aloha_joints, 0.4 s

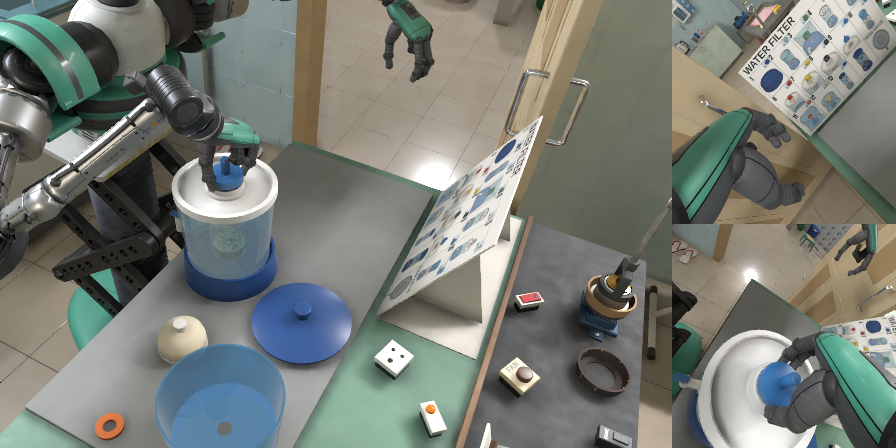R joints 62 60 -29 124 105 -89 -22, 383 -155 232, 0 -1 -100, 15 99 -2, 49, tips 15 15 124, 24 79 125, 6 78 125, -10 43 56, -22 42 51. L joints 88 75 -56 107 84 -78 16, 522 318 265, 0 0 -100, -96 27 0, 54, tips 15 -12 124, 24 -81 125, 6 -81 125, -10 -40 66, -21 -39 60. Torso joints 213. Base. Camera 812 -761 800, -26 70 -67, 90 42 9
[1.544, 1.306, -0.971, 1.871, 1.472, -1.363, 0.277, 0.56, 0.015, -0.012, 0.124, 0.024, -0.081, 0.125, 0.006, -0.081, 0.125, -0.010, -0.040, 0.066, -0.021, -0.039, 0.060, 1.085, 1.049, -0.512, 2.168, 1.839, -1.555, -0.389, 0.51, 0.015, 0.015, 0.124, 0.024, 0.079, 0.125, 0.006, 0.078, 0.125, -0.010, 0.043, 0.056, -0.022, 0.042, 0.051, 0.213, 0.000, 0.000, 0.000]

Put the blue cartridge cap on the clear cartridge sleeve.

[1.545, 1.301, -0.971, 1.868, 1.470, -1.365, 0.278, 0.56, 0.015, -0.012, 0.124, 0.024, -0.081, 0.125, 0.006, -0.081, 0.125, -0.010, -0.040, 0.066, -0.021, -0.040, 0.060, 1.103, 1.193, -0.543, 2.459, 1.417, -1.478, 0.550, 0.35, 0.017, 0.044, 0.117, 0.022, 0.063, 0.123, 0.006, 0.064, 0.120, -0.011, 0.044, 0.055, -0.022, 0.042, 0.051, 0.213, 0.000, 0.000, 0.000]
